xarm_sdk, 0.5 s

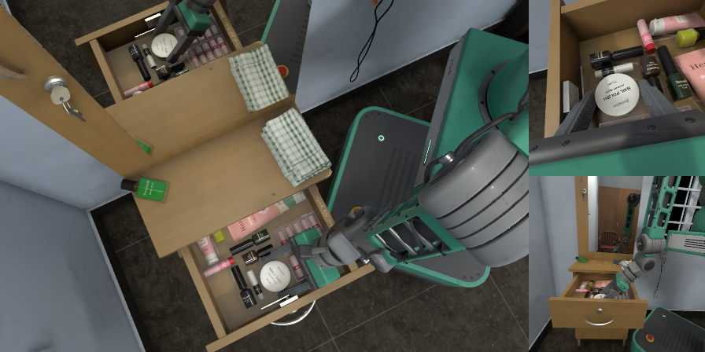R 347 384 588, 48 47 -74, 70 -71 0, 71. Camera 373 386 1550, 7 -21 -98, -94 -33 0
arm.set_servo_cartesian([347.0, 383.6, 587.8, -179.6, -42.3, 44.2])
arm.set_gripper_position(547)

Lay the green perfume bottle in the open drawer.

arm.set_servo_cartesian([346.8, 383.2, 601.9, -179.6, -42.3, 44.2])
arm.set_gripper_position(555)
